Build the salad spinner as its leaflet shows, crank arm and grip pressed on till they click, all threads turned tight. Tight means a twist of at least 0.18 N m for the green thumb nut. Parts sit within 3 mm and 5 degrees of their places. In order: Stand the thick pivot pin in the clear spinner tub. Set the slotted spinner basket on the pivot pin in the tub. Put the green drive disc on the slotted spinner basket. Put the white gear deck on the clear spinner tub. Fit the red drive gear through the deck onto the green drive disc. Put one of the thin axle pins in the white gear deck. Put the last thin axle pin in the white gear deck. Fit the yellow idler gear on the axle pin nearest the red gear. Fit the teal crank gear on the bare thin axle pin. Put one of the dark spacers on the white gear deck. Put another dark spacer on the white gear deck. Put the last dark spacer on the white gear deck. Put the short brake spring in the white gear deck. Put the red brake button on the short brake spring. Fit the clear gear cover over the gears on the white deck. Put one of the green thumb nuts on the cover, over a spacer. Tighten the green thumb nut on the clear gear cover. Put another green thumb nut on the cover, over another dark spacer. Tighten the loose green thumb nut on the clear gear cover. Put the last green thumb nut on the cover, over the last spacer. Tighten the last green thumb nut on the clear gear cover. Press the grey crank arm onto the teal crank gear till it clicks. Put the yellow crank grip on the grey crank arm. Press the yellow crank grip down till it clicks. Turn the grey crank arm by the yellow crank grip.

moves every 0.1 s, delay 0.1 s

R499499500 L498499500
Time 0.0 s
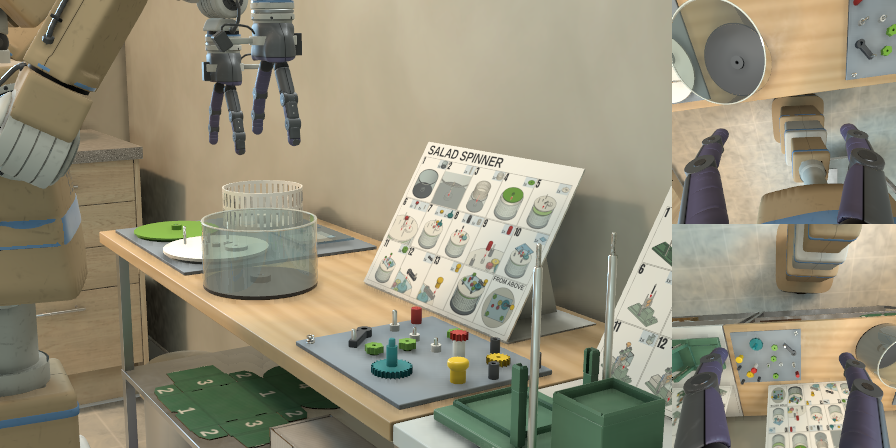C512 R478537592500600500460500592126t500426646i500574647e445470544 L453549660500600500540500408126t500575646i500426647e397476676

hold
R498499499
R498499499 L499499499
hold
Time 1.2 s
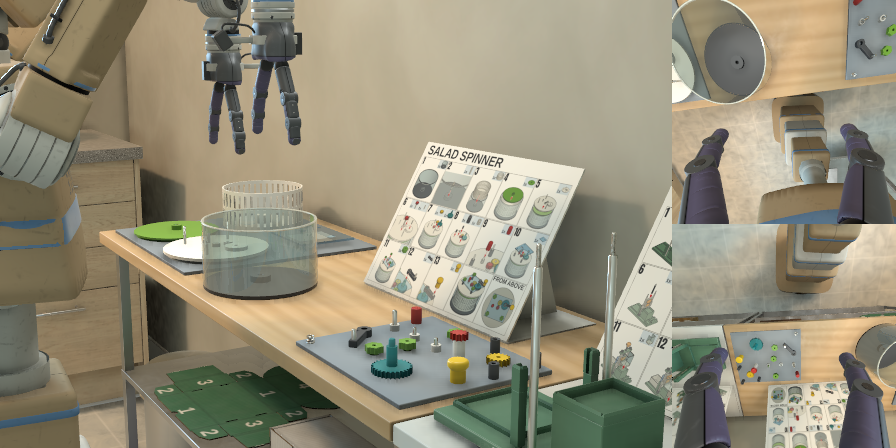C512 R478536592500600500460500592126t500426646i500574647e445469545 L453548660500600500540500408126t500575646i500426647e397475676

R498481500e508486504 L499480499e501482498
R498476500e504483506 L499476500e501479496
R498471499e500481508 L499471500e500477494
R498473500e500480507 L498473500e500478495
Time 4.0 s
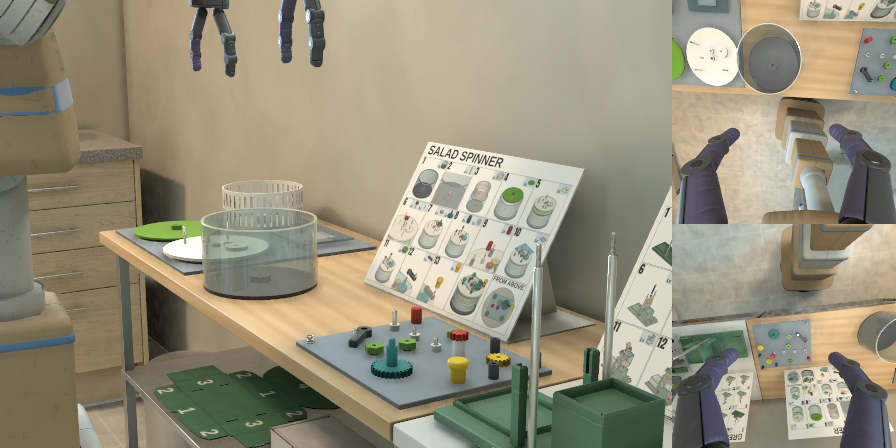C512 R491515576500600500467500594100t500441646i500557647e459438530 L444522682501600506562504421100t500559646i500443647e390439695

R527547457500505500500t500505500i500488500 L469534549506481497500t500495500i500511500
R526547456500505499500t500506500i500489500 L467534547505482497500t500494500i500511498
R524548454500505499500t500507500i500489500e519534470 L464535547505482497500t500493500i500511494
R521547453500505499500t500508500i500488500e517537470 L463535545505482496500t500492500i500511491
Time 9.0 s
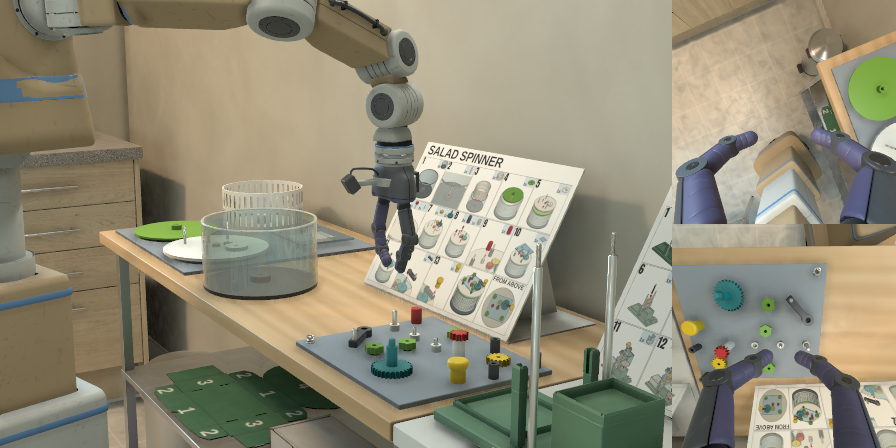C512 R521592613500600500454500589024t500479646i500520646e482493588 L334561782496597526599500516058t500537637i500463637e289471765

R503532533500492499500
R502528528500493499500
R501519520500495499500
R500509509
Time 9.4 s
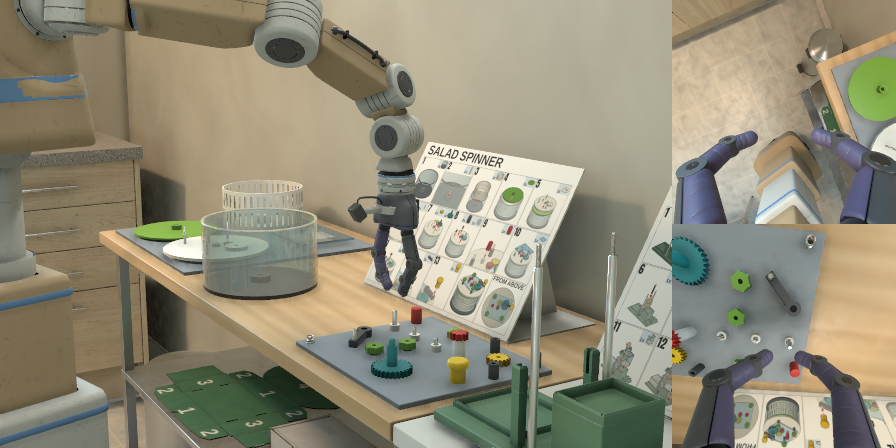C512 R522604625500600500446500584024t500479646i500520646e481502603 L334561782496597526599500516058t500537637i500463637e289471765

hold
hold
hold
hold
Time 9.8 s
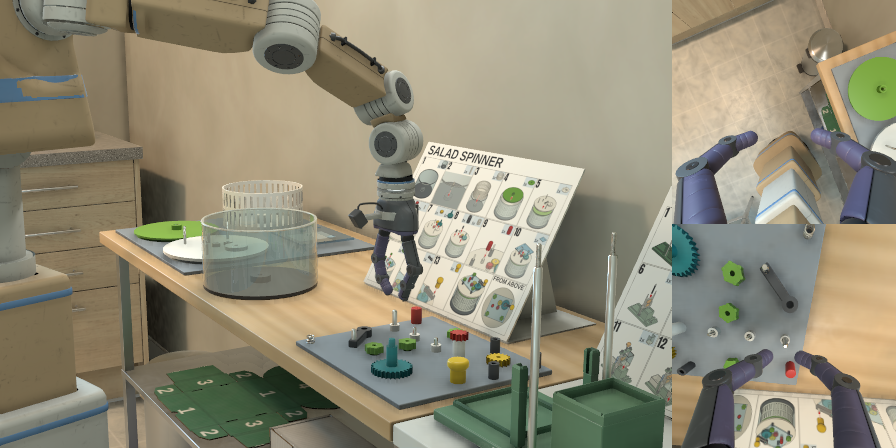C512 R522605626500600500445500584024t500479646i500520646e481503604 L333561782496597526599500516058t500537637i500463637e289471765

R498498500
R498504500
R498516500
R498522500
R499519500
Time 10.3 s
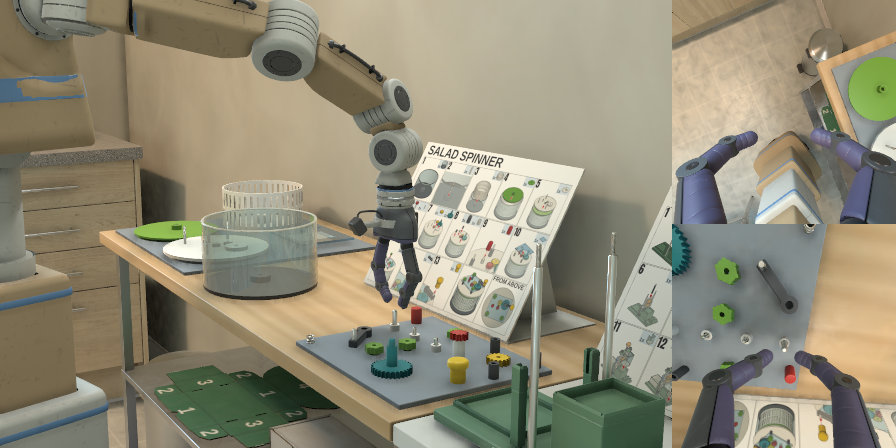C512 R522610626500600500445500584024t500479646i500520646e480508607 L333561782496597526599500516058t500537637i500463637e289471765

R499511499
hold
R498500499
hold
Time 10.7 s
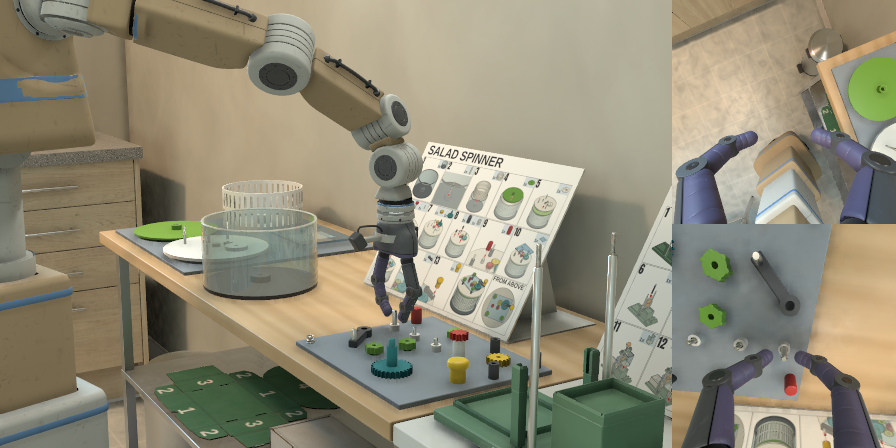C512 R522614626500600500445500584024t500479646i500520646e479511609 L333561782496597526599500516058t500537637i500463637e289471765

Rt500504500i500496500
R499498499
Rt500504500i500496500
Rt500504500i500496500
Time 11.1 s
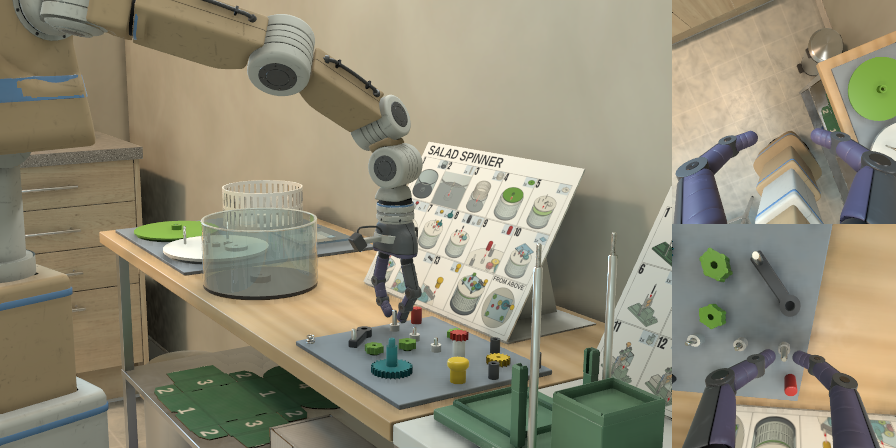C512 R522614626500600500445500584017t500483646i500517646e479511609 L334561782496597526599500516058t500537637i500463637e289471765

Rt500504500i500496500
Rt500504500i500496500
Rt500504500i500496500
Rt500504500i500496500
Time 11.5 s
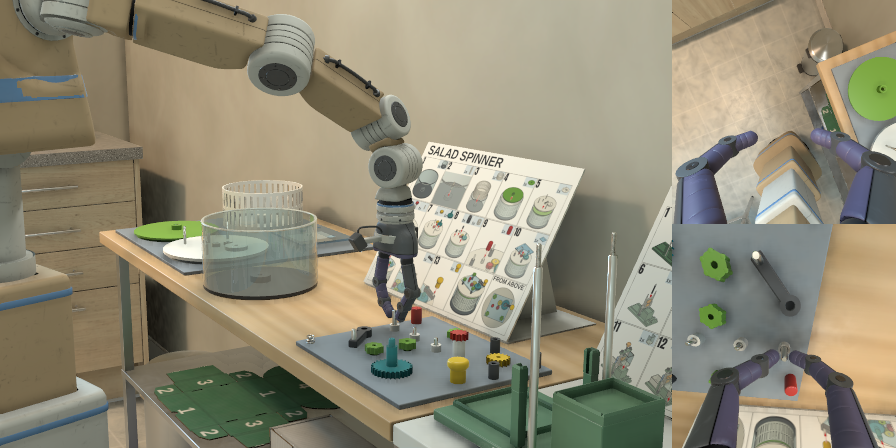C512 R522614626500600500445500584008t500488646i500512646e479511609 L333561782496597526599500516058t500537637i500463637e289471765

Rt500504500i500496500
Rt500501500i500499500
Rt500503498i500494497
Rt500506497i500490495
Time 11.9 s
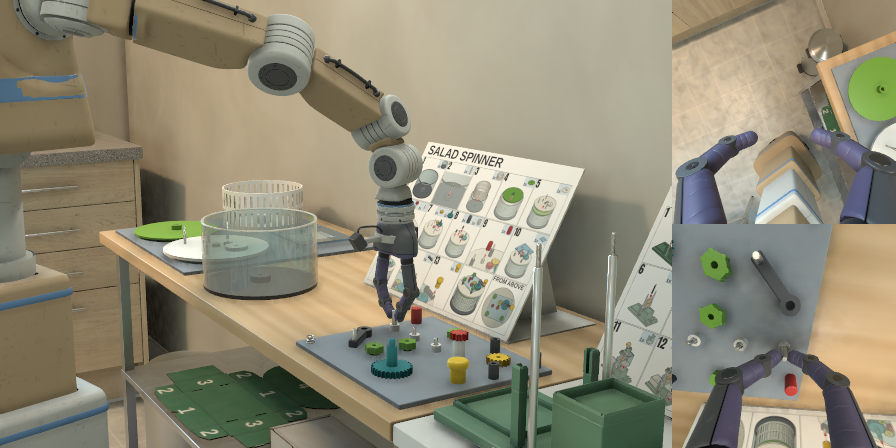C512 R522614626500600500445500584005t500489646i500511647e479511609 L333561782496597526599500516058t500537637i500463637e289471765

R498494499t500507497i500489495
R498486499
R498481499
R499481499
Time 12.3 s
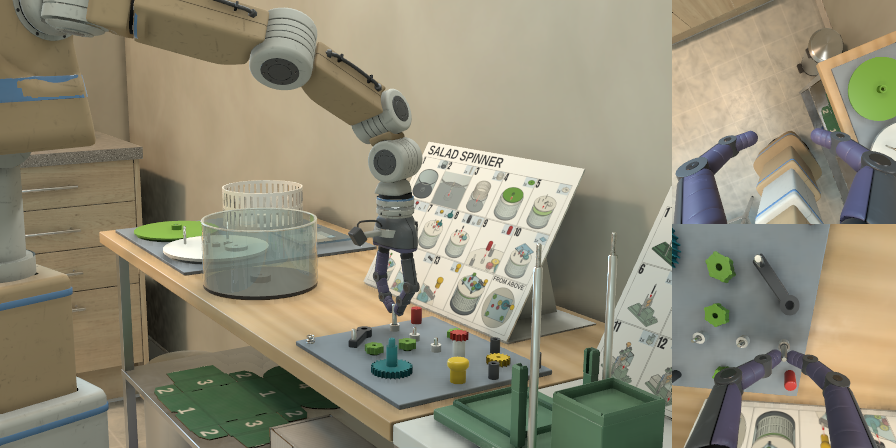C512 R522610626500600500445500584003t500490645i500510646e480507606 L334561782496597526599500516058t500537637i500463637e289471765

R499485499
R498492499500499501500
R498497499
hold
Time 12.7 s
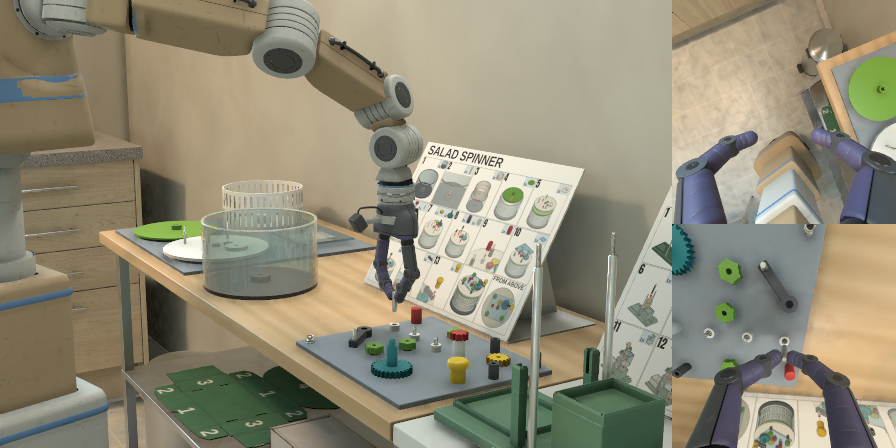C512 R522606626500600500445500583003t500490645i500510646e481505605 L334561782496597526599500516058t500537637i500463637e289471765

hold
R498489499
R497479502
R489472513500496500500
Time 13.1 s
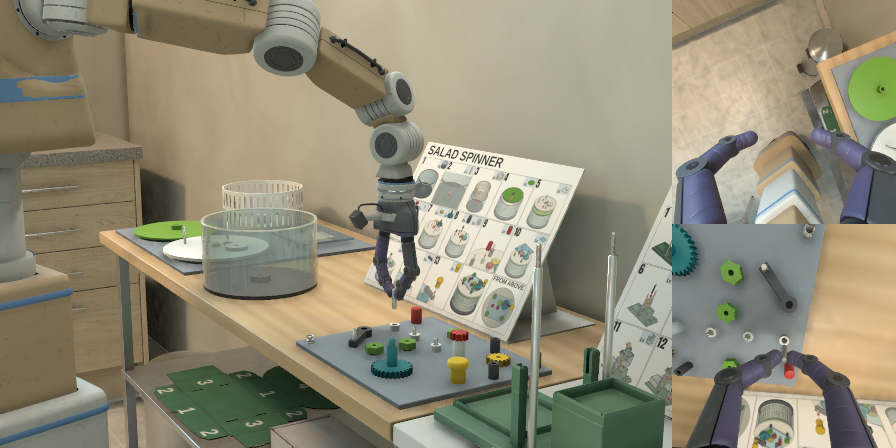C512 R522602627500600500445500583003t500490645i500510646e481502603 L334561782496597526599500516058t500537637i500463637e289471765

R479470526500492500500
R470472540500487500500e501477510
R464476550500484501500
R460478555500483501500
